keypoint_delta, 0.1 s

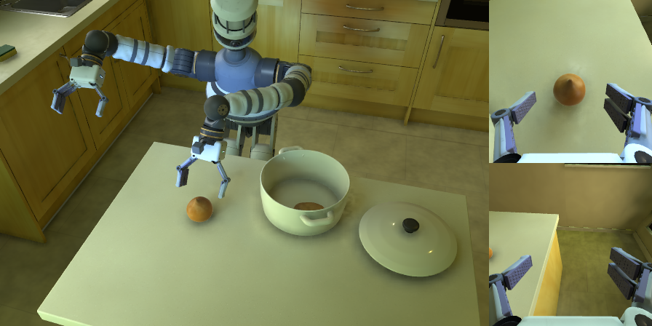R -497 727 1039, -18 56 -81, -98 0 21, 120. L -140 863 855, -22 83 -50, -92 0 40, 111. Camera 945, -2 67 75, 100 2 0

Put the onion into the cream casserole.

R500500500504500499496500501 L493533485499500499499499499
